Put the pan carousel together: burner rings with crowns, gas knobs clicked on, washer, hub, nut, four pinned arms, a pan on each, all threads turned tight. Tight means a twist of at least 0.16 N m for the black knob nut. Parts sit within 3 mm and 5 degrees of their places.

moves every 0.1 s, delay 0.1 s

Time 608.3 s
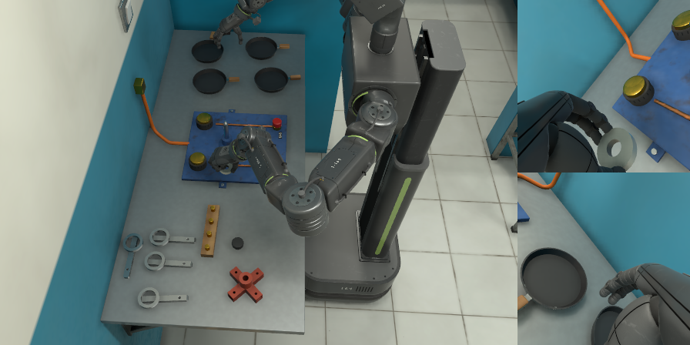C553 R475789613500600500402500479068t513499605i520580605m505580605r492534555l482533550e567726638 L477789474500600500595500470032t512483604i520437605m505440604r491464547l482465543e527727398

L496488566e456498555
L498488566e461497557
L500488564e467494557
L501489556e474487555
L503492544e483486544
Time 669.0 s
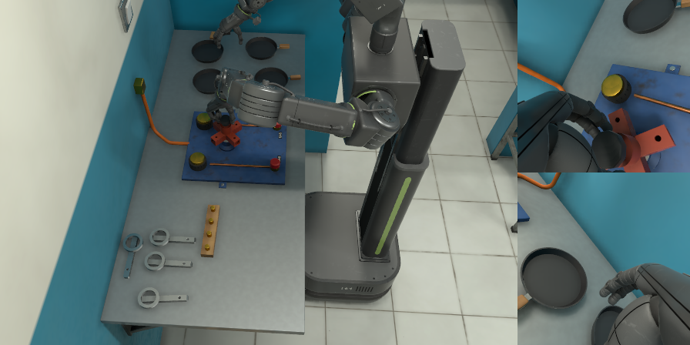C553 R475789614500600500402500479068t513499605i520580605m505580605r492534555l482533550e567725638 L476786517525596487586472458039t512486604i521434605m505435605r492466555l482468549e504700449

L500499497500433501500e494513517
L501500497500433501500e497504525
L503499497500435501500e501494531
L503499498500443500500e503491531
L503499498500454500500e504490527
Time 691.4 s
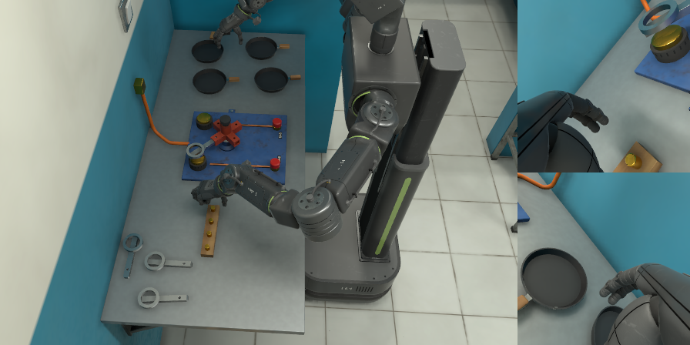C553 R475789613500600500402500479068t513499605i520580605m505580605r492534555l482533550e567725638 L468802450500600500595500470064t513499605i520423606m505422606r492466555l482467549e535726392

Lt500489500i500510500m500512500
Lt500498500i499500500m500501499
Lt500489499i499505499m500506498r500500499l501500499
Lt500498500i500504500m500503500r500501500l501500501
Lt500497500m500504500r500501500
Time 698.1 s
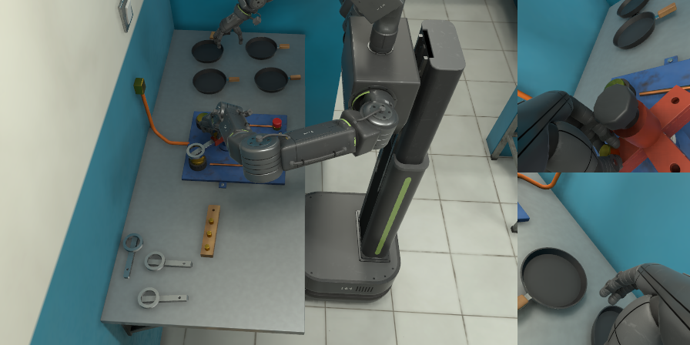C553 R475789614500600500402500479068t513499605i520580605m505580605r492534555l482533550e568725638 L468797511500600500563499422006t513472604i520455606m505451605r491464547l482465542e505722428

Lt500501500i500499500m500499500
Lt500501500i500498500
Lt500502500i500498500m500498500
Lt500502500i500497500m500497500
Lt500506500i500493500m500493500r500501501l500500501
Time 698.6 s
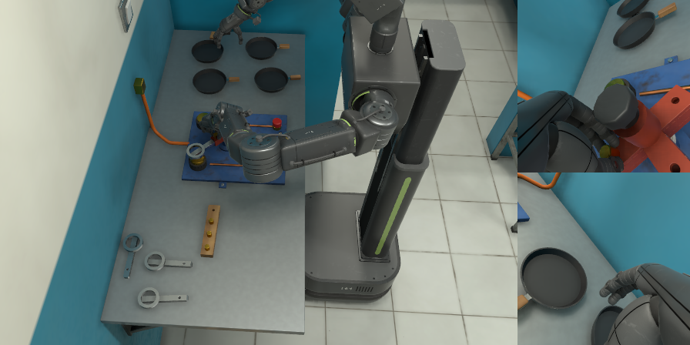C553 R475789614500600500402500479068t513499605i520580605m505580605r492534555l482533550e568725638 L468797511500600500563499422010t514474604i520453606m505450606r491464547l482465542e505722428

Lt500511500i500485500m500489500r500501504
Lt499509500m500490500r500501503l500501503
Lt499505500r500501506l501502505
Li499497500r500501504
Lr500501504l500500502
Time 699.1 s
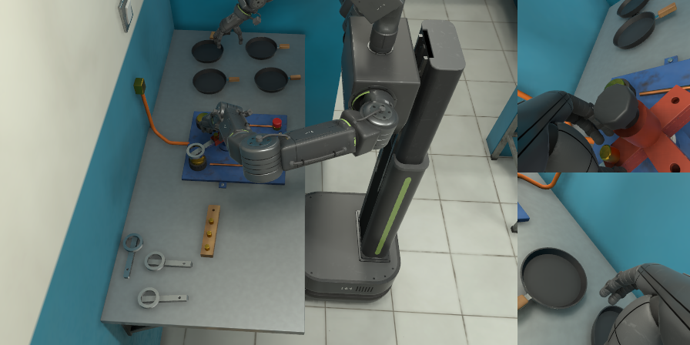C553 R475789614500600500402500479068t513499605i520580605m505580605r492534555l482533550e568725638 L468797511500600500563499422034t513484604i521438606m505438606r491466551l482466545e505722428

L501498498r500500502l500500501
L500488496l500500501e502491497
L498478492500498500500r500500501l501501502e504484494
L493479479500495500500l500500501e508485486
L488488465500492500500l500500501e512490478
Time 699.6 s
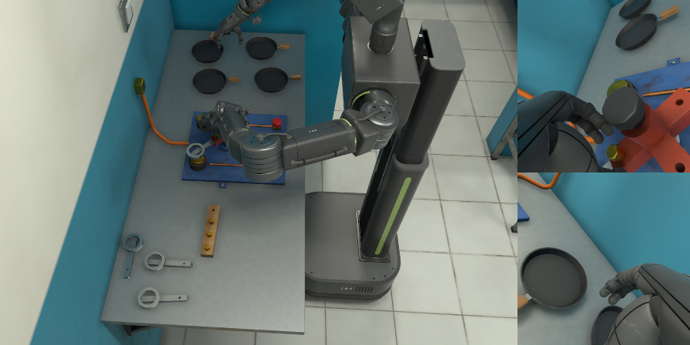C553 R475789614500600500402500479068t513499605i520580605m505580605r492534555l482533550e568725638 L468794510500600500564499423034t513484604i520438606m505437606r492466555l482467549e506719427

L483498451500489500500e515498472
L480504443500487500500e517502470
L478507439500486500500e518505470
L477508439500486500500e518505473
L477508439500486500500e517507476
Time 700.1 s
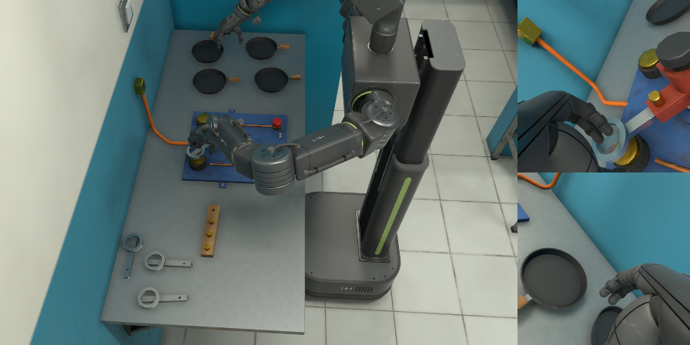C553 R475789613500600500402500479068t513499605i520580605m505580605r492534555l482533550e568725638 L460792489500600500575500434034t513484604i520438606m505437606r492466556l482467550e513718414

L477508439500486501500e516506479
L478509438499485501500e515504482
L478509438499485500500
L478508439500486500500
L478508439500486500500e511516487
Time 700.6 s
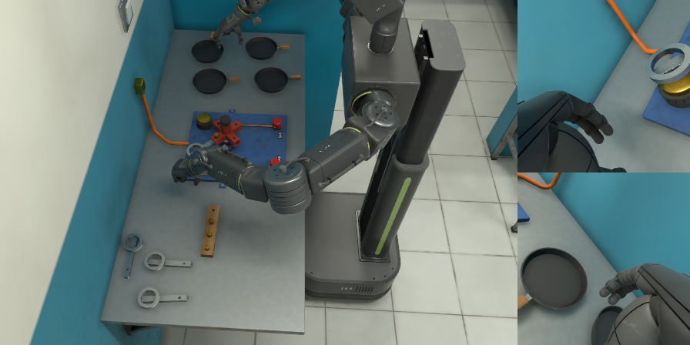C553 R475789613500600500402500479068t513499605i520580605m505580605r492534555l482533550e568726638 L449796462500600500588500453034t513484604i520438606m505437606r492466556l482467550e520720405

L478509439500486500500e509516490
L477509439499486501500e506513494
L477509439499486501500e501509499
L477508439499485501500
L478508439499485500500
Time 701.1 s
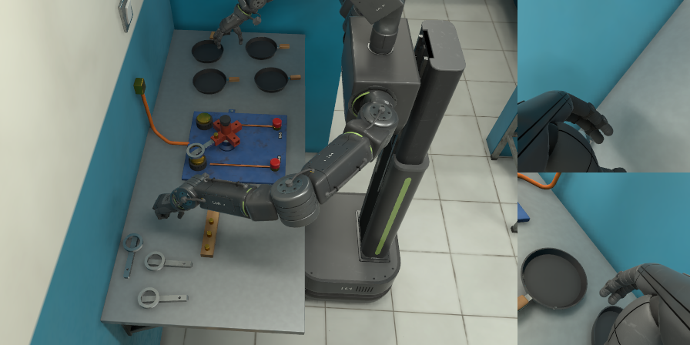C553 R475789613500600500402500479068t513499605i520580605m505580605r492534555l482533550e568726638 L439800435500600500596500473034t513484604i520438606m505437606r492466556l482467550e524726401

L478508441500486501500
L481507449500488501500
L485505460499491501500
L491502477499494500500
L496500490
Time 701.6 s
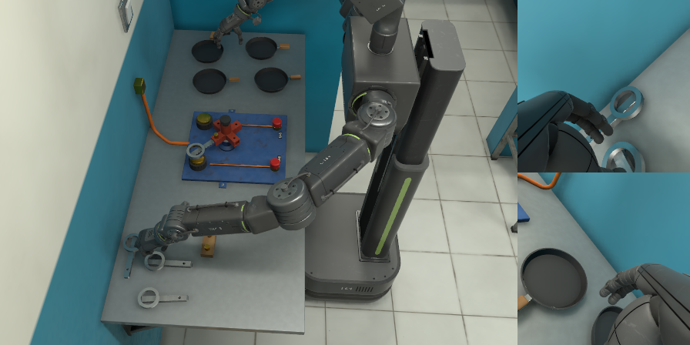C553 R475789613500600500402500479068t513499605i520580605m505580605r492534555l482533550e568725638 L430804410500600501600500492034t513484604i520438606m505437606r492466556l482467550e522732403

hold
hold
hold
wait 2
L501499501
L501499502
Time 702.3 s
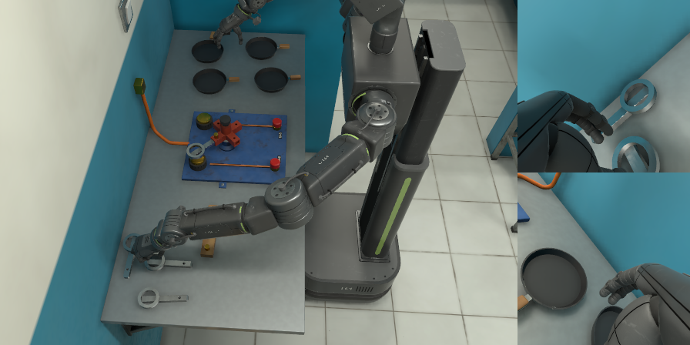C553 R475789613500600500402500479068t513499605i520580605m505580605r492534555l482533550e568725638 L428804408501600500600499495034t513484604i520438606m505437606r492466556l482467550e521733404

hold
hold
hold
L502502500500500501500t500502500i500497500m501497500
L502505500t500508500i500492500m501492500
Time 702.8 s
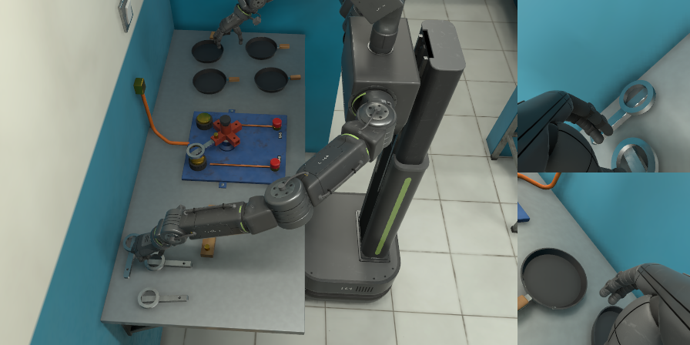C553 R475789613500600500402500479068t513499605i520580605m505580605r492534555l482533550e568725638 L428804408501600500600499495035t513484604i520438606m505437606r492466556l482467550e521733404

L502510500t500513500i500486500m500487500
L502515500t500517500i500484499m500484499
L502519500
L502521500t500507500i500494500
L501519500m500498500
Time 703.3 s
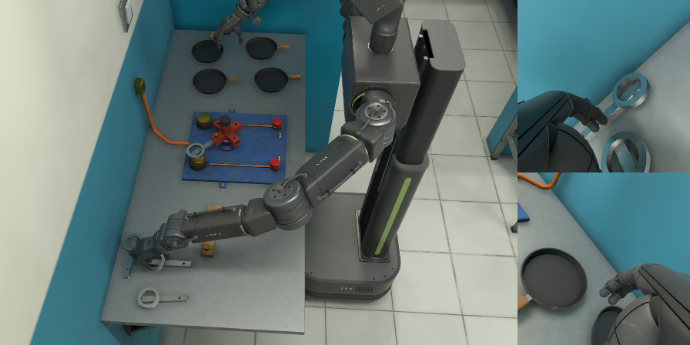C553 R475789613500600500402500479068t513499605i520580605m505580605r492534555l482533550e568725638 L429810408500600500600500495070t512502604i520420605m505419605r492466556l482467550e520736405

L501515500
L501508500
L502504500
hold
hold
Lt500495500i500504500m500506500
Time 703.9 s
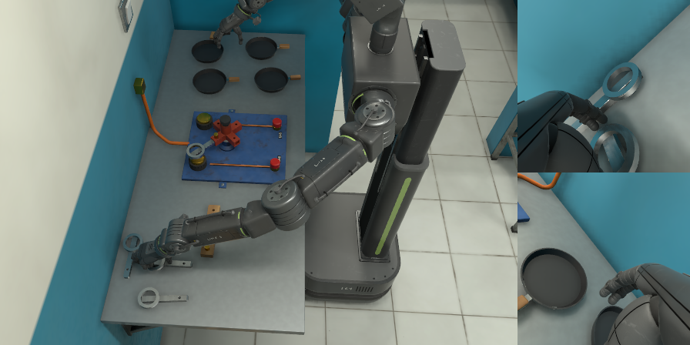C553 R475789613500600500402500479068t513499605i520580605m505580605r492534555l482533550e568725638 L429816408500600500600500495072t512503605i520419606m505418605r492466556l482467550e519740407

Lt500489500i500510500m500512500
Lt501488500i500511500m500512500
Lt501487500i500510499m500511500
Lt501496501i500499500m500502500
Lt501488500i500503500m500506499r500500498l501500499
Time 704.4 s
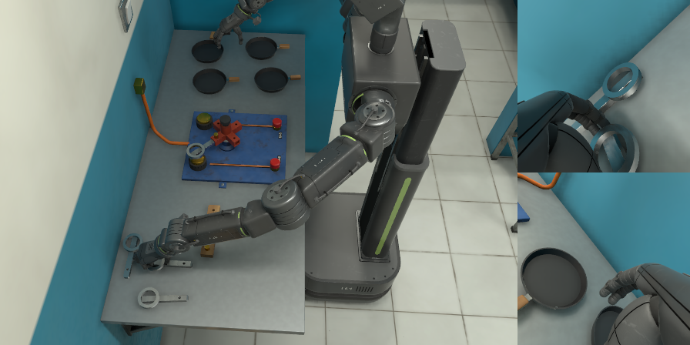C553 R475789613500600500402500479068t513499605i520580605m505580605r492534555l482533550e567725638 L429815408500600500600500495054t512495604i520429605m505429605r492466556l482467550e519740407

Lt501477498i499508500m500510498l501500498
Lt502473496i499511499m500512497r500500497
L501495501t502472495i499513498m500516496l500500498e498494500
L502484504500501501500i499514498m500517496r500500498l500500498
L504476514500503501500t501473495r500500498
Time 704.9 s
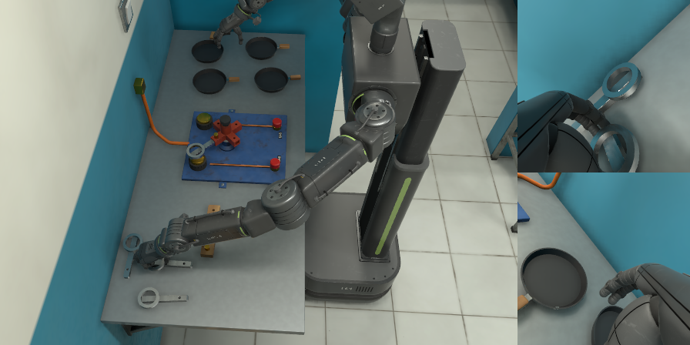C553 R475789613500600500402500479068t513499605i520580605m505580605r492534555l482533550e567725638 L429815408500600500600500495050t513493605i520430605m505429605r492466553l482467547e519739407

L509474528500506501500t501472495r500500498l501500498
L513477542500508500500
L516481553500510499500i499512499r500500498l500499498
L517483559501511499500e498481500
L517484561501512499500
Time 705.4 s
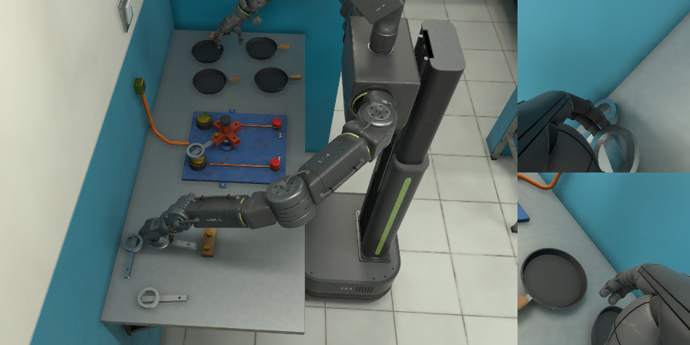C553 R475789613500600500402500479068t513499605i520580605m505580605r492534555l482533550e568726638 L433806424500600499599500484050t513493605i520430605m506430605r492467550l482466545e521730403

L517483561501512500500r500499498l500499499
L518483561500512499500
L518483561500512499500e490490511
L518484561500513499500e488489514
L517484561500513500500e486489517
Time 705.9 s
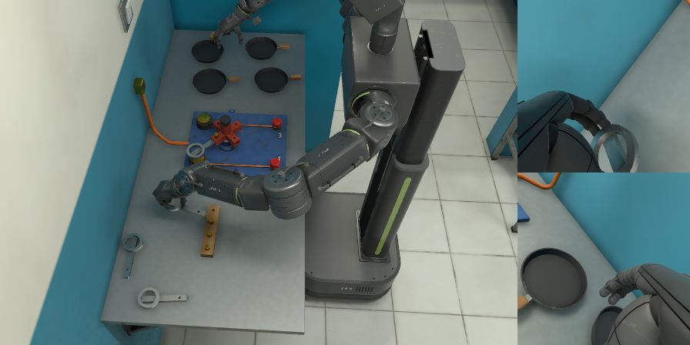C553 R475789613500600500402500479068t513499605i520580605m505580605r492534555l482533550e568726638 L440799451500600500594500466050t512493605i520430605m506430605r492466548l482465543e520724405

L517484561500512500500r500499499l500500499
L517484560500512499500
L518484560500512499500
L518485560500512499500e483493526
L517487561501512500500e482492530
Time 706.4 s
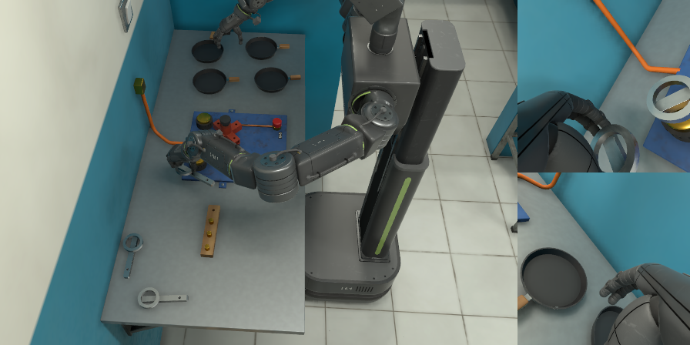C553 R475789613500600500402500479068t513499605i520580605m505580605r492534555l482533550e568726638 L447792478500600499586499449050t512493605i520430605m506430605r492465547l482465543e513720413

L517489561501512500500e482492533
L517490560500512500500
L518491560500512499500
L518492560500512499500
L517493555500511499500
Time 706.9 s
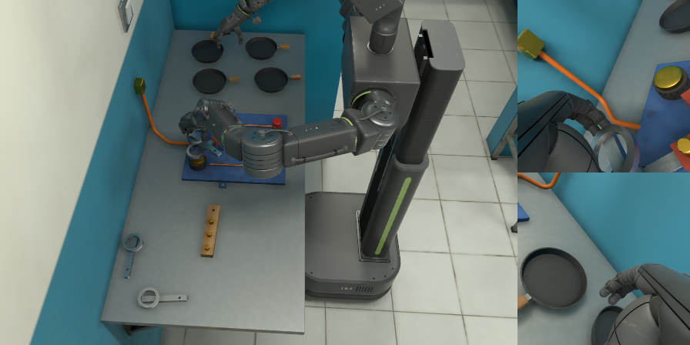C553 R475789614500600500402500479068t513499605i520580605m505580605r492534555l482533550e568726638 L454788506501600499575499434050t512493605i520430605m506430605r492465547l482465542e506717427

L514494546500510500500e490499533
L510496531e494497524
L506497516501504500500
hold
hold
